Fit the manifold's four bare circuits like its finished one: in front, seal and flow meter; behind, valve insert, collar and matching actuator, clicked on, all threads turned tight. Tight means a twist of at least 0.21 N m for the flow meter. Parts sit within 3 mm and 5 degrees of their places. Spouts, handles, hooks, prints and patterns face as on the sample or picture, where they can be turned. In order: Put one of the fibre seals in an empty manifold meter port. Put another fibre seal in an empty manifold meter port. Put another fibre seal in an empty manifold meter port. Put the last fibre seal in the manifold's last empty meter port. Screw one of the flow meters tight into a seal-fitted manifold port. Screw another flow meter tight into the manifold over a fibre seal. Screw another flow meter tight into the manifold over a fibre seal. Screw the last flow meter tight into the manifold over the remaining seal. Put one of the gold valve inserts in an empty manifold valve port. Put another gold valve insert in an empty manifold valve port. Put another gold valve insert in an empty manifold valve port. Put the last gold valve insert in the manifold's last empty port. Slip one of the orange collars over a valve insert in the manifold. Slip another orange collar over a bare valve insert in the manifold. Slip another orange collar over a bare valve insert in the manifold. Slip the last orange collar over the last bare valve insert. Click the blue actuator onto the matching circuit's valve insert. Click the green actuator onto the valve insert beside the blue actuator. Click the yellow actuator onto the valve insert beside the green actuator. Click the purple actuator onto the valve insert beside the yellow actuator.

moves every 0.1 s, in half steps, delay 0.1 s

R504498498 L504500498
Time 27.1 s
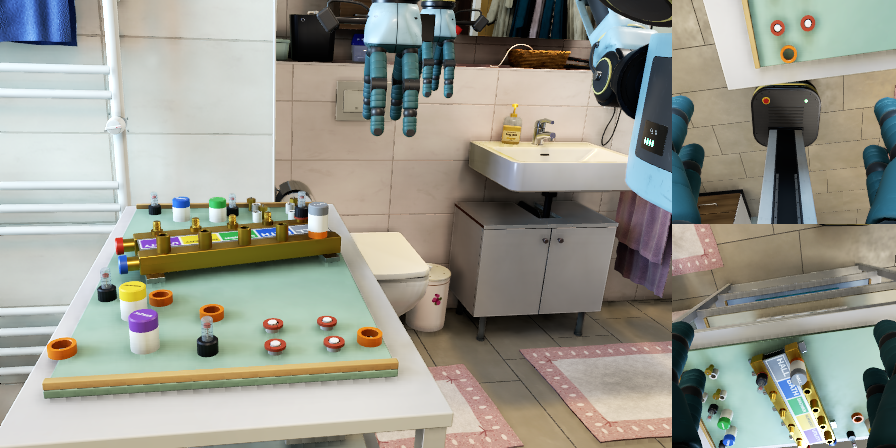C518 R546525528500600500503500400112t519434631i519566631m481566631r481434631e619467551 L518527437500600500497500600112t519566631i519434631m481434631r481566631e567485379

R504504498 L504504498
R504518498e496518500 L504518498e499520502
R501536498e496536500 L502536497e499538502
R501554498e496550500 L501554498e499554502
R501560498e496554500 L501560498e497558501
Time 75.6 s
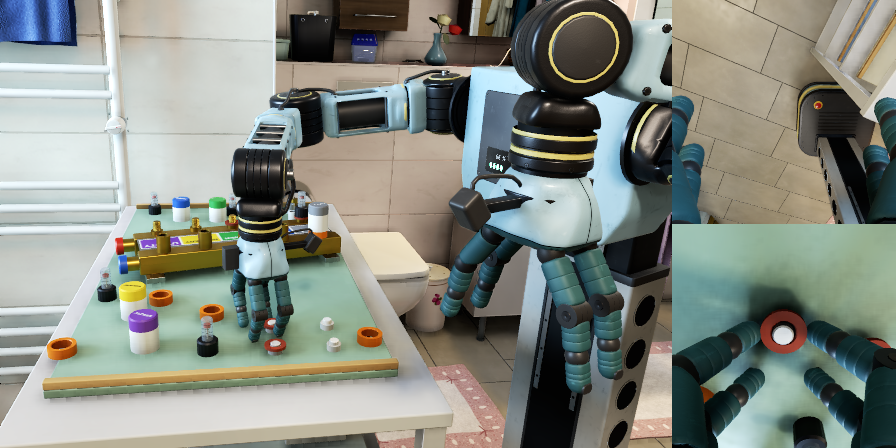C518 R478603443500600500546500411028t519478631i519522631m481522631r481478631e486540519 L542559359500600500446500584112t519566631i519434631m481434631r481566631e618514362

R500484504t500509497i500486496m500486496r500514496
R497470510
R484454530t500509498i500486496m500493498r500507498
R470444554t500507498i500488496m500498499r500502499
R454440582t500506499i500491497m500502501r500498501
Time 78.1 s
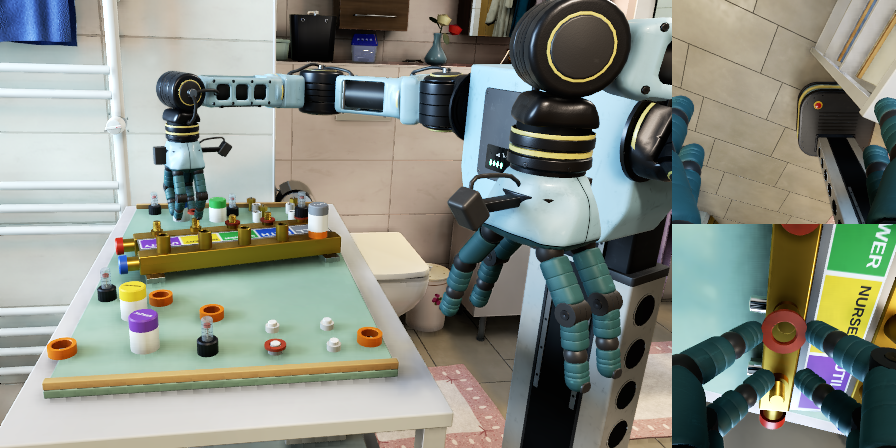C518 R433585519500600500550500413024t519480631i519520631m481515629r481486630e495533564 L542558359500600500446500584112t519566631i519434631m481434631r481566631e618513362

Rt500502500i500496499m500502501
Ri500496499m500502501r500498501
hold
R504498498i500497499m500501500
Rt500502499m500501500
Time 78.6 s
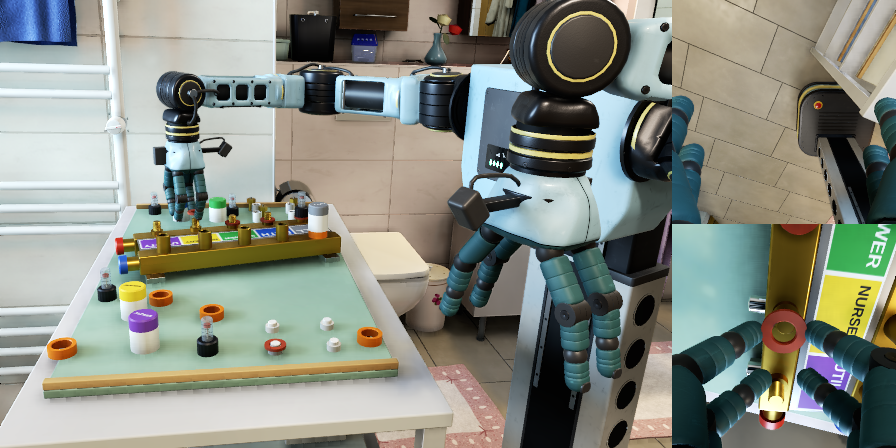C518 R433585518499600500550501413025t519480632i519521631m481517631r481483630e495533564 L542558359500600500446500584112t519566631i519434631m481434631r481566631e618513362

Rr500499500
hold
hold
R502508501t500504499i500493498m500497499r500503499
R502516501t500505499i500491498m500495499r500505499
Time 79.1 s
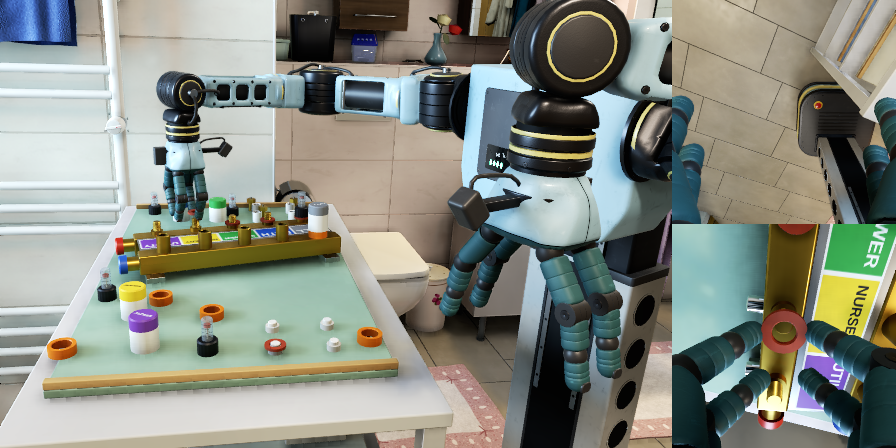C518 R433585518499600500550501413025t519480631i519521631m481518630r481482630e495533564 L542558359500600500446500584112t519566631i519434631m481434631r481566631e618513362

R502524501t500506498i500490497m500494498r500506498
R502526501t500505499i500492498m500497499r500504499
R503526499498502499500t500504499i500494498m500501500r500501500
R503524499t500503499i500495498r500498501
R503516499t500503499i500496498m500503501r500496501
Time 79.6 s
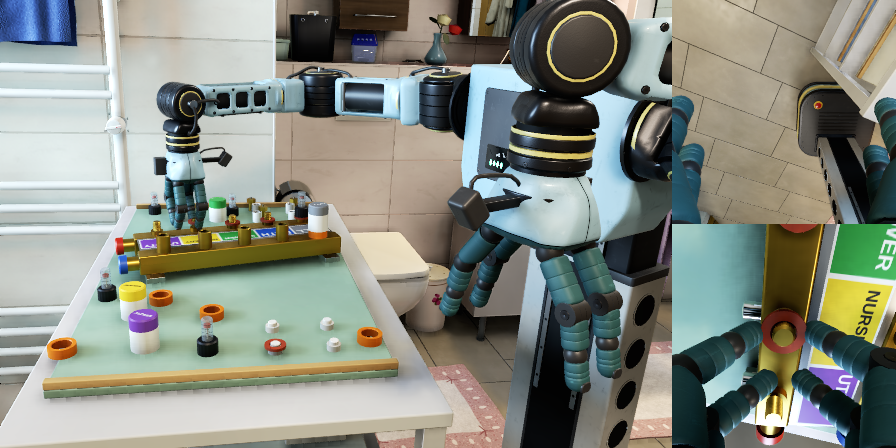C518 R433591518500600500549500413024t519480631i519520631m481513629r481487629e495534564 L542558359500600500446500584112t519566631i519434631m481434631r481566631e618513362

R502508501t500502500i500496499m500503501
Ri500497499m500503501r500497501
Ri500496499m500501500r500499500
Rm500501500
Rt500502499r500499500
Rt500501499i500498499
Rt500500501i500501500r500500501
Rt500498500i500502500m500502500r500498500
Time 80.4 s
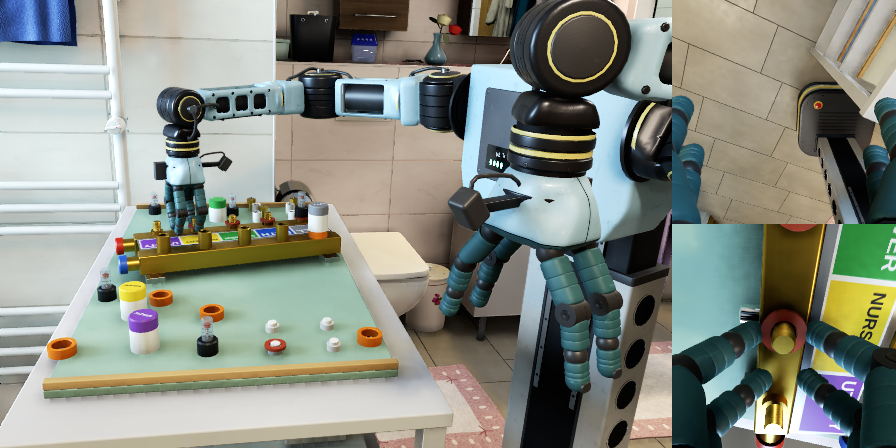C518 R433592518500600500549500413025t519480631i519521631m481517630r481483630e495534564 L542558359500600500446500584112t519566631i519434631m481434631r481566631e618513362

Rt500496500i500504500m500504500r500496500
R503490499t500494499i500506500m500507500r500493500
R503474499t500496500i500504500m500507501r500493501
R509456489500494500500t500498500i500502500
R521442473500484500500
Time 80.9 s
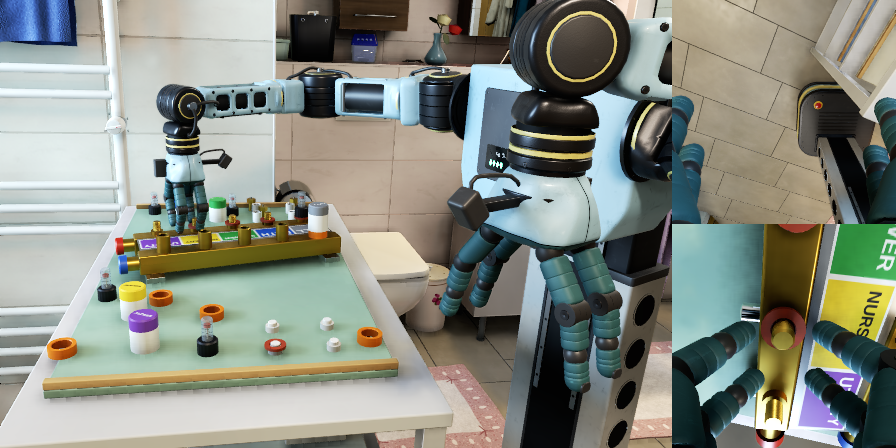C518 R434590518500600500549500413036t519474631i519526631m481523630r481477631e495534564 L542558359500600500446500584112t519566631i519434631m481434631r481566631e618513362

R537440445500470500500r500498500
R556446417500456500500m500501500
R569458397500440500500e483486469 Le499500502
R574470388500424500500e480488463
R574480388500412500500e477490453
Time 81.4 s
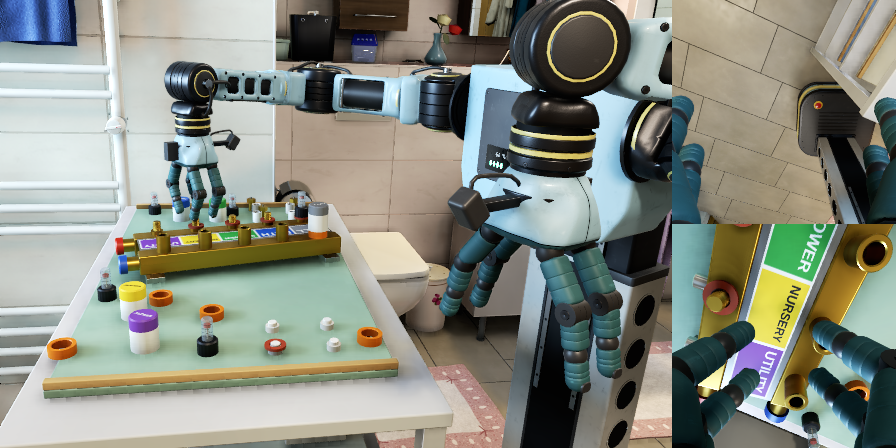C518 R443580503500600500572500430036t519474631i519526631m481525631r481475631e494532562 L542559359500600500446500584112t519566631i519434631m481434631r481566631e618513362

R571488396500402500500e478492452
R565492403500398500500
R560496412500398500500
R556498417500398500500
R554500421498398499500
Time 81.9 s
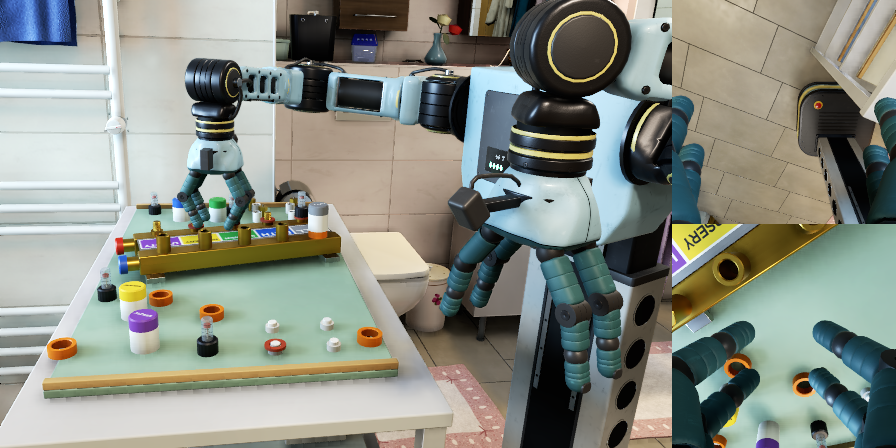C518 R456578482499600501600501494036t519474631i519526631m481526631r481474631e489530552 L542558359500600500446500584112t519566631i519434631m481434631r481566631e618514362

R552502424498398499500
R552504424498398499500
R553506422500400500500
R554506421500400500500
R558508414500400500500
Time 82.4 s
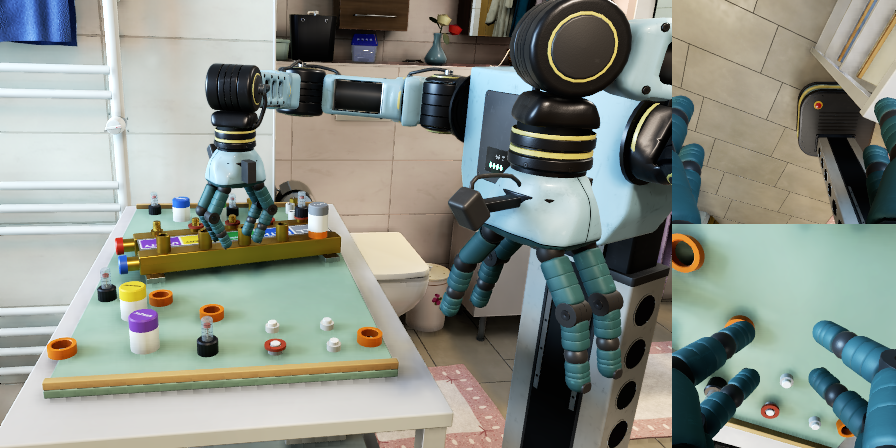C518 R467578466500600500578500563036t519474631i519526631m481526631r481474631e486530541 L542559359500600500446500584112t519566631i519434631m481434631r481566631e618514362

R563510407498402499500
R568516398498406499500
R572522391498414499500
R571528393499428502500e509506396
R568532401497442501500e515506404
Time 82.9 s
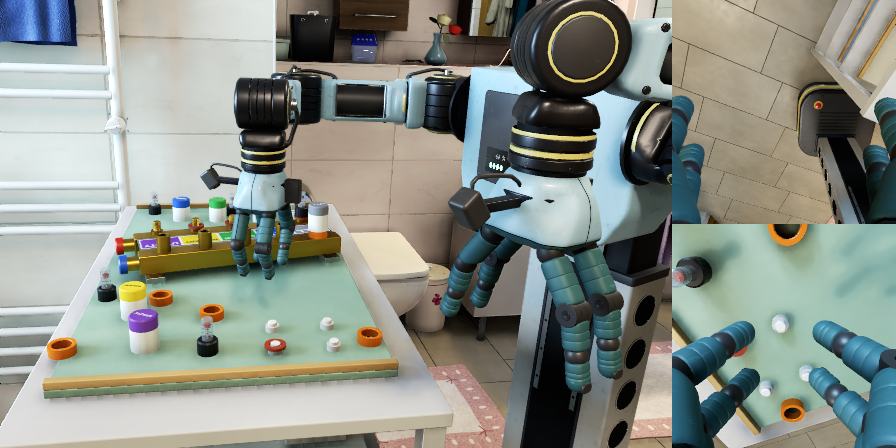C518 R480582445500600501521499598036t519474631i519526631m481526631r481474631e485532523 L542559359500600500446500584112t519566631i519434631m481434631r481566631e618514362

R554536421497458501500
R539538446498472499500
R523530469497484501500
R510518487
R504508498
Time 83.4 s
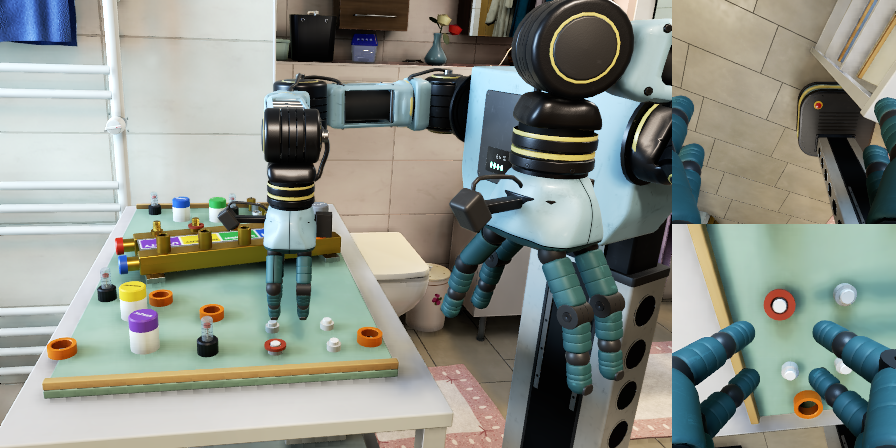C518 R489589431500600500495500600036t519474631i519526631m481526631r481474631e488534508 L542559359500600500446500584112t519566631i519434631m481434631r481566631e618513362

hold
R501500503500500500500
hold
hold
R501512503t500499500m500501500r500499500
R499526502
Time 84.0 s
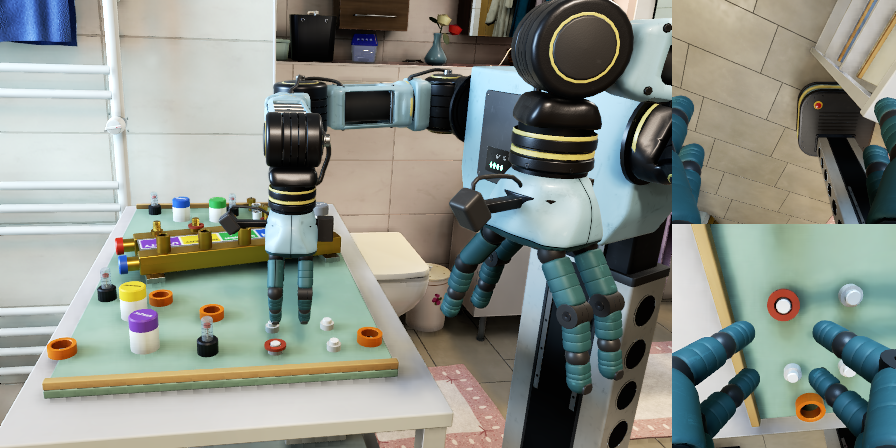C518 R489589430500600500495500600036t519474631i519526631m481526631r481474631e488534507 L542559359500600500446500584112t519566631i519434631m481434631r481566631e618514362

R499544502
R499552502
R501552503
R502544504
R501534503
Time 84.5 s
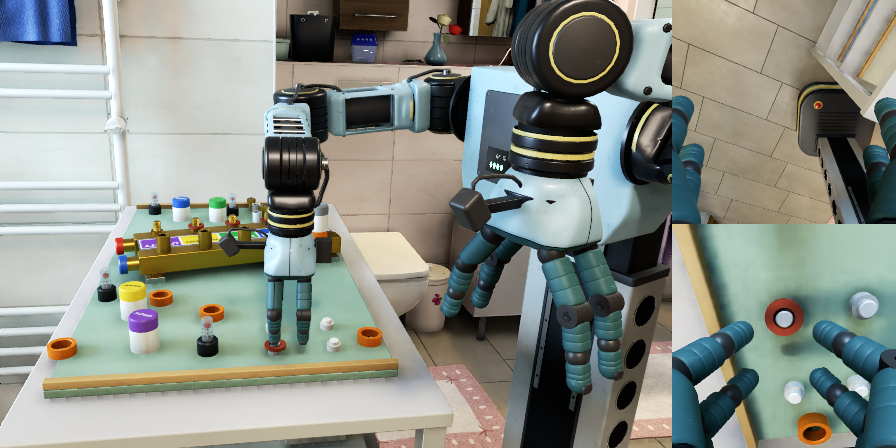C518 R489598430500600500495500600037t519473631i519526631m481526631r481474631e488538507 L542559359500600500446500584112t519566631i519434631m481434631r481566631e618514362

R501526503
R501516503
hold
hold
hold
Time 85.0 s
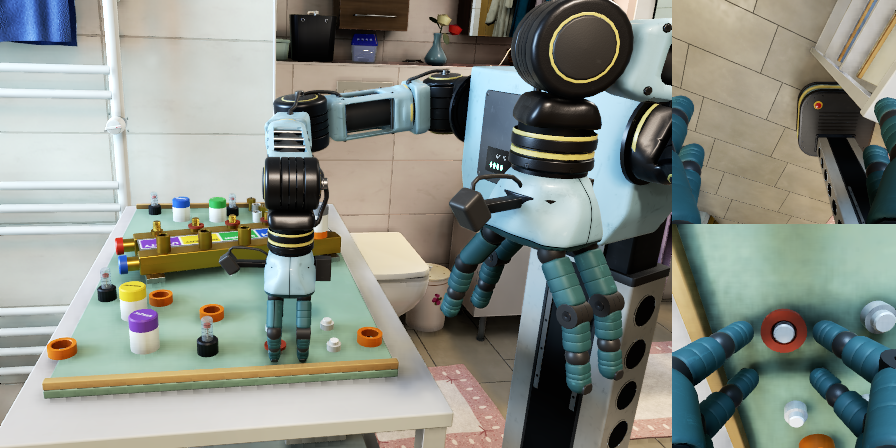C518 R489603430500600500495500600037t519473631i519526631m481526631r481474631e489540506 L542559359500600500446500584112t519566631i519434631m481434631r481566631e618514362

hold
hold
hold
R500500504
R499500506
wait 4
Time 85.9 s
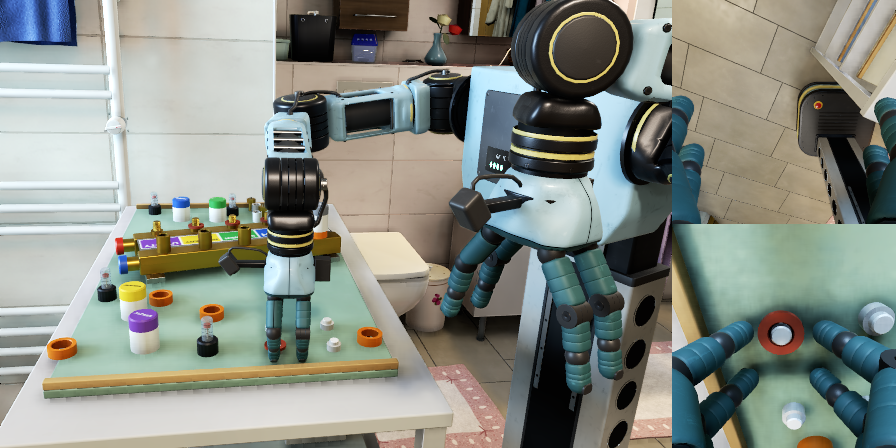C518 R489603431500600500495500600037t519473631i519526631m481526631r481474631e488540507 L542559359500600500446500584112t519566631i519434631m481434631r481566631e618514362

R502498501t500506500i500495500m500495500r500505500
hold
Rt500506500
Rt500501500i500499500m500499500r500501500
Rt500505499i500494499m500494499r500506499
R502496501t500508497i500489497m500489497r500511497
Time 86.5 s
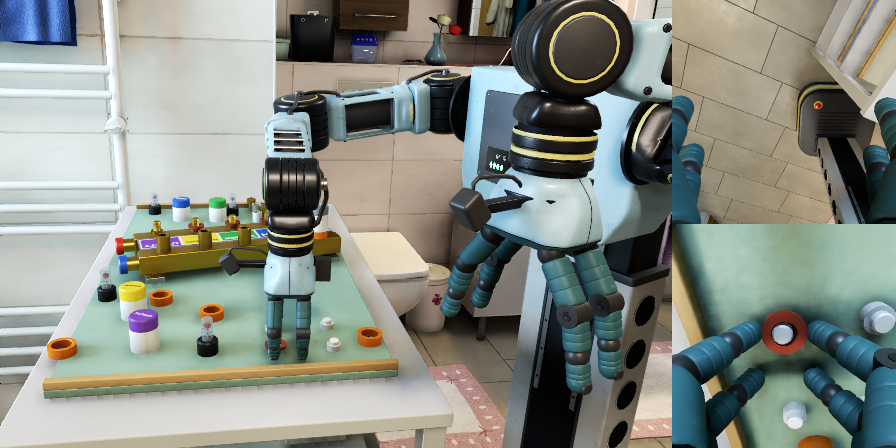C518 R489603430500600500495500600027t519479631i519522631m481522631r481478631e489540507 L542559359500600500446500584112t519566631i519434631m481434631r481566631e618514362

R501486503t500510497i500486496m500486496r500514496
R498472508m500490497
R483458525i500487496
R467448548t500506498i500490497m500501500r500499500
R448446571t500504499i500492498m500504502r500496502
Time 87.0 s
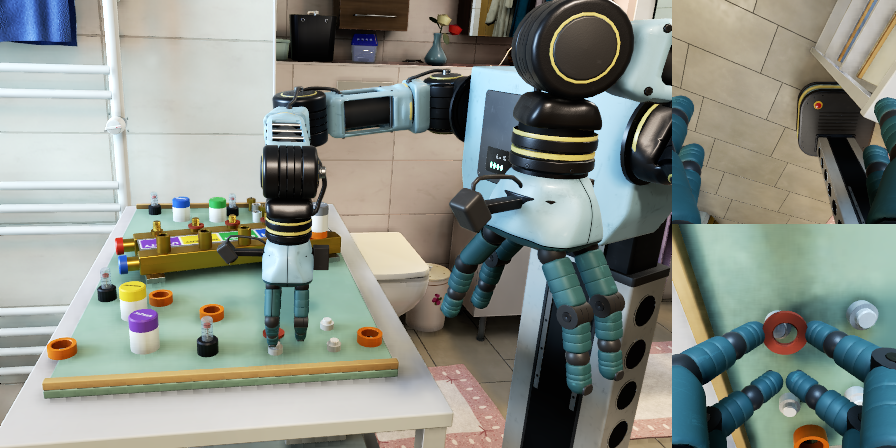C518 R488599432500600500495500600023t519481630i519520631m481509627r481492627e488539508 L542559359500600500446499584112t519566631i519434631m481434631r481566631e618514362

R435450589t500503499i500494498m500506502r500494502
R427456599t500502500i500495499m500506502r500494502
R424460604501498498500i500496499
R423464605m500503501r500496501
R422468607r500498501
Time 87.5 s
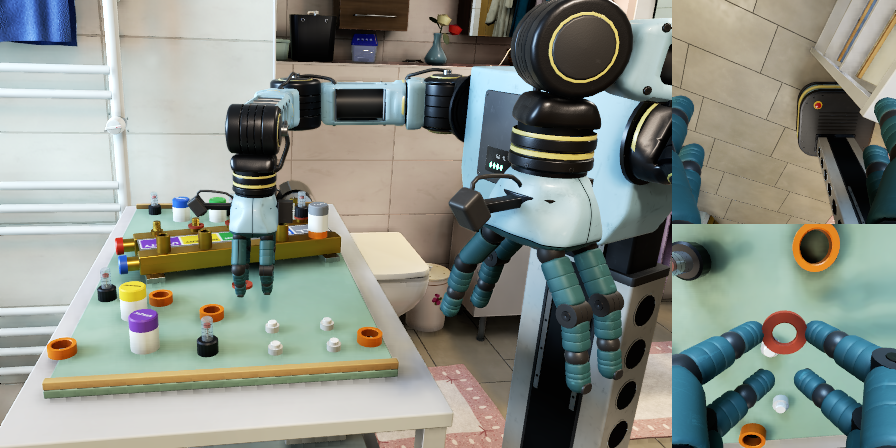C518 R473589451500600499494501600024t519480631i519521631m481515630r481485629e485534525 L542559359500600500446499584112t519566631i519434631m481434631r481566631e618514362

R422472607
R422474607
R422478607
R422480607i500497499m500501500r500499500
R421482609t500502499m500502500
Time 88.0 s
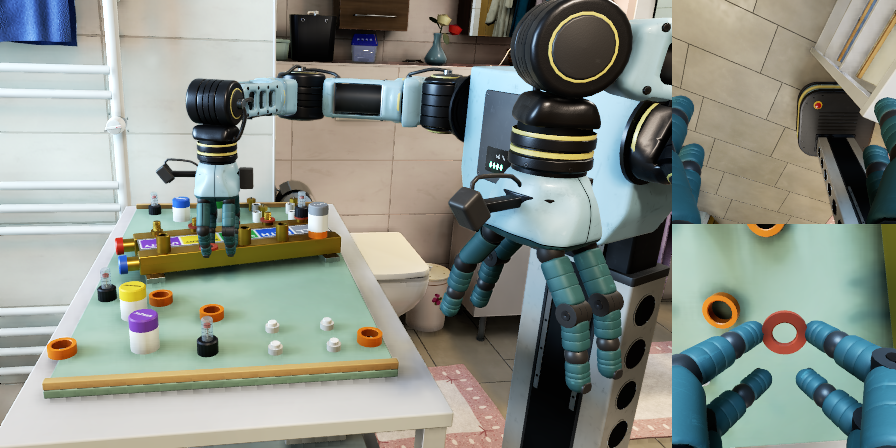C518 R457584473501600500494501600024t519480631i519521631m481516630r481483630e486533542 L542559359500600500446500584112t519566631i519434631m481434631r481566631e618514362

R421482609
R421486609i500496499m500501500
R422488607t500505499i500491498m500496499r500504499
R422494607t500508498i500487496m500490497r500509497
R423498605t500509497i500486495m500490496r500510496e508492519 Le496502500
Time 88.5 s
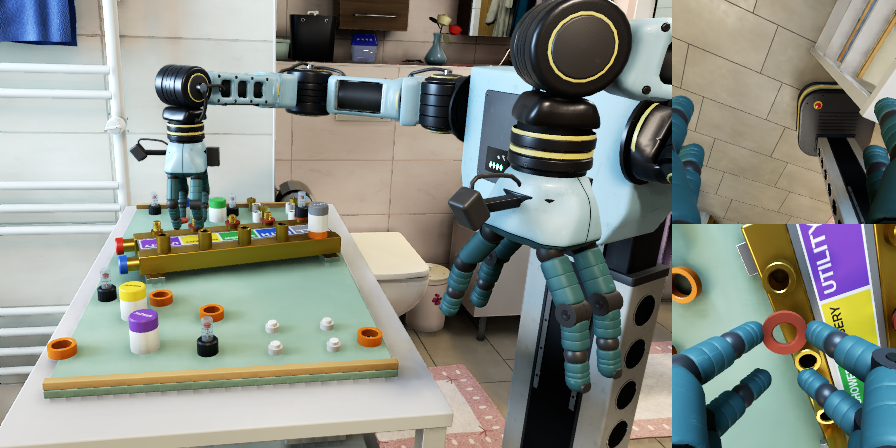C518 R440581495501600499494501600024t519481631i519520631m481516630r481484630e489532553 L542558359500600500446500584112t519566631i519434631m481434631r481566631e618514362

R430506598t500508498i500488496m500494498r500506498
R440514585t500506498i500491497m500500501r500500501
R457524560t500504499i500493498m500504502r500496502
R473528537t500503499i500494498m500506502r500494502
R489522519t500503500i500495499
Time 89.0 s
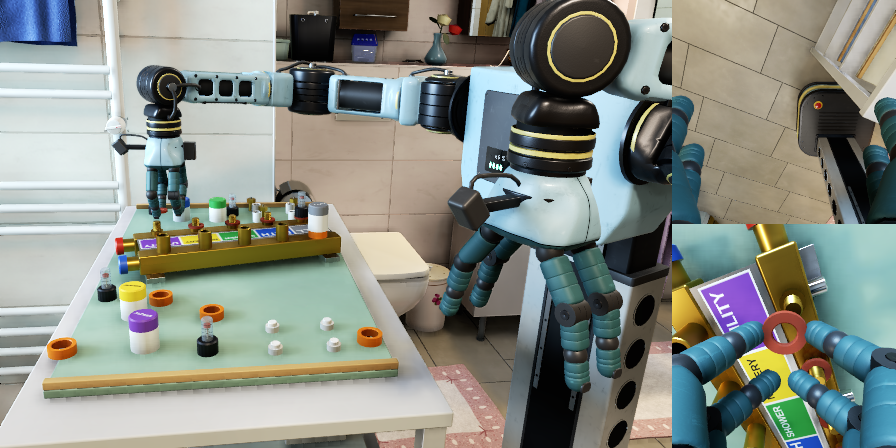C518 R427583513501600500494501600023t519481631i519520631m481511629r481489629e491531555 L542558359500600500446500584112t519566631i519434631m481434631r481566631e618514362

Rt500502500i500496499m500505501r500495501
R501504503
Rm500503501r500497501
Ri500497499
hold
Rr500499500
R503498499
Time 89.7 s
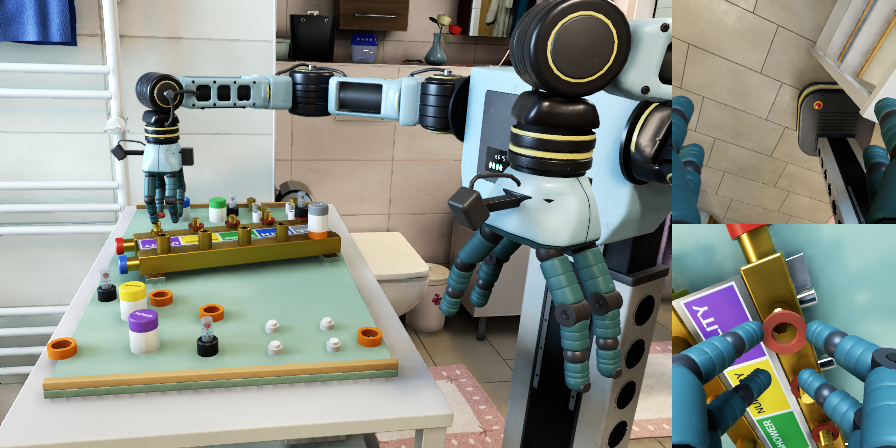C518 R426586515500600500494500600025t519480631i519521631m481517630r481483630e490532555 L542558359500600500446500584112t519566631i519434631m481434631r481566631e618514362

R504498498m500501500r500499500
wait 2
Rt500503499i500495499m500499500r500501500
Rt500504499i500494499m500498500r500502500
Rm500497500r500503500
hold
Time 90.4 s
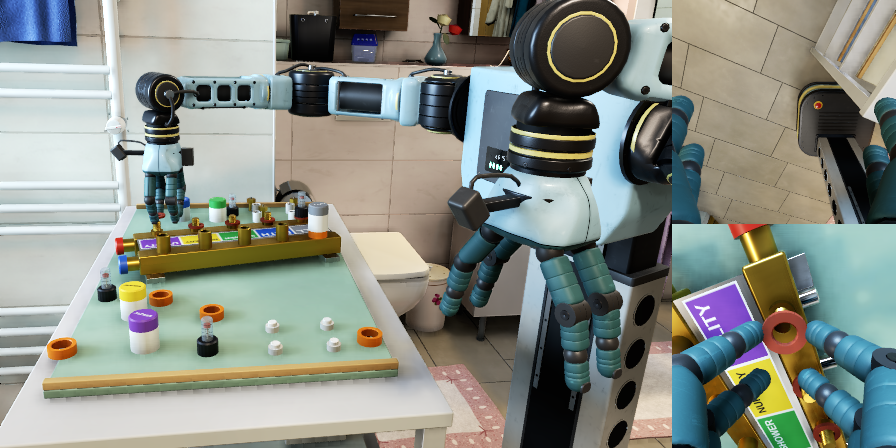C518 R426586514500600500494500600024t519480631i519521631m481517630r481483630e490532555 L542558359500600500446500584112t519566631i519434631m481434631r481566631e618514362

R503502499t500503499i500495499m500501500r500499500
R501510498t500502499i500496499
R499518497
R499524497t500502500
R501526498i500497499m500501500r500499500
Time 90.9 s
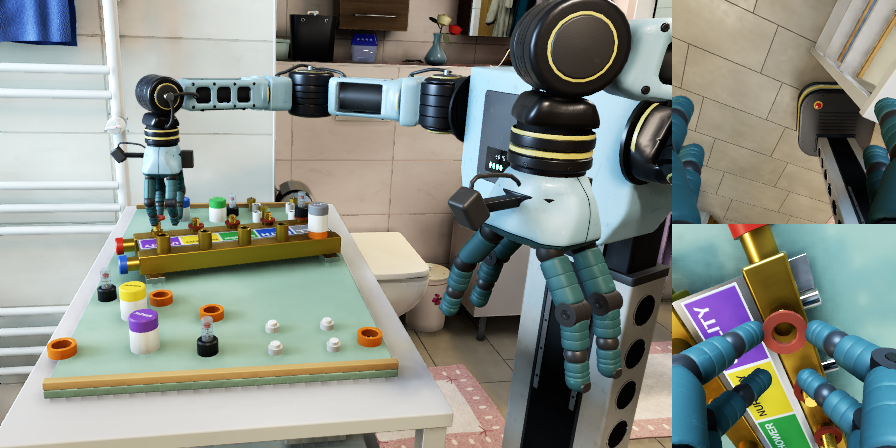C518 R425587514500600500494500600024t519480631i519521631m481517630r481483630e490533555 L542558359500600500446500584112t519566631i519434631m481434631r481566631e618514362

R503526499t500503500i500494499m500499500r500501500
R503520502t500503499i500495499
R502512501499500502500i500496499
R502504501m500501500r500499500
Rt500502499
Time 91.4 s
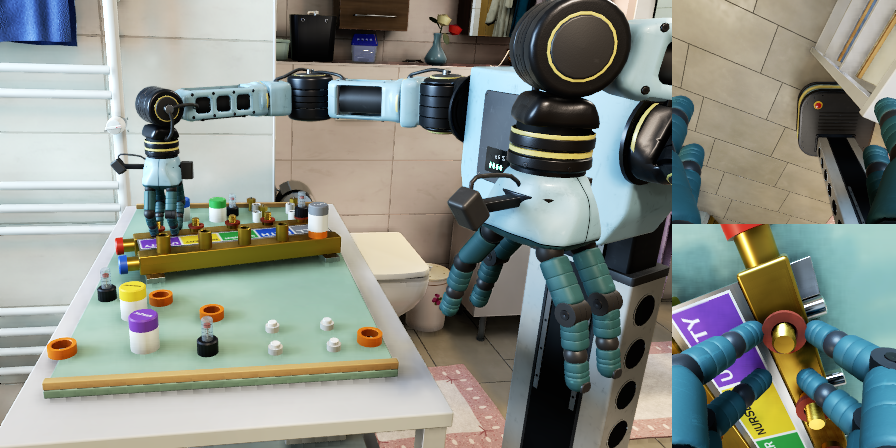C518 R425592514500600500494500600024t519480631i519521631m481517630r481484630e490534555 L542558359500600500446500584112t519566631i519434631m481434631r481566631e618514362

Ri500497499
hold
Rt500501500i500498499
Ri500499500
Rt500499500i500501500m500501500r500499500
Rt500497500i500503500m500503500r500497500
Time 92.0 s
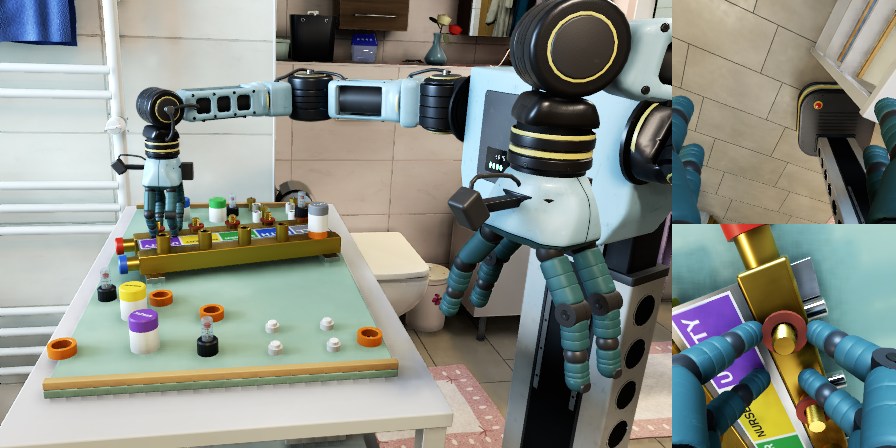C518 R425592514500600500494500600026t519480631i519521631m481518630r481482630e490534555 L542558359500600500446500584112t519566631i519434631m481434631r481566631e618514362

R503496499t500495500i500505500m500505500r500495500
R503484499t500495500i500505500m500506500r500494500
R504470498i500503500m500505501r500495501
R509452485i500501500
R518442466500498500500r500498501
R532444435m500502500
